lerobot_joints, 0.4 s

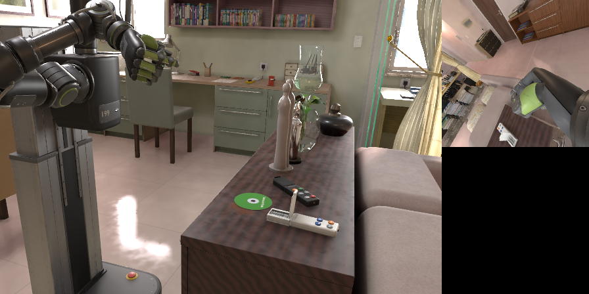R joints 144 89 79 142 -112 -92 160, 434 -214 431, 87 36 -33, 23 -90 -37, 0, tips 23 47 76, 21 54 110, 6 50 71, -12 46 64, -27 43 58. Torso joints 687. Camera 751 -879 483, -29 91 -30, 95 31 3
{"j1.pos": 144.3, "j2.pos": 88.8, "j3.pos": 78.8, "j4.pos": 142.4, "j5.pos": -112.2, "j6.pos": -92.0, "j7.pos": 160.0, "grip.pos": 0, "thumb_x.pos": 23.0, "thumb_y.pos": 47.0, "thumb_z.pos": 76.3, "index_x.pos": 20.5, "index_y.pos": 54.2, "index_z.pos": 110.2, "middle_x.pos": 5.9, "middle_y.pos": 50.4, "middle_z.pos": 70.9, "ring_x.pos": -12.1, "ring_y.pos": 45.9, "ring_z.pos": 64.0, "little_x.pos": -27.1, "little_y.pos": 43.3, "little_z.pos": 58.2, "t1.pos": 686.5}

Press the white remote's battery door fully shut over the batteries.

{"j1.pos": 137.1, "j2.pos": 80.8, "j3.pos": 71.1, "j4.pos": 140.2, "j5.pos": -124.3, "j6.pos": -83.1, "j7.pos": 153.0, "grip.pos": 0, "thumb_x.pos": 22.9, "thumb_y.pos": 47.2, "thumb_z.pos": 76.4, "index_x.pos": 20.5, "index_y.pos": 53.1, "index_z.pos": 110.7, "middle_x.pos": 5.9, "middle_y.pos": 50.0, "middle_z.pos": 71.6, "ring_x.pos": -12.1, "ring_y.pos": 45.9, "ring_z.pos": 63.8, "little_x.pos": -26.9, "little_y.pos": 43.2, "little_z.pos": 58.6, "t1.pos": 686.6}
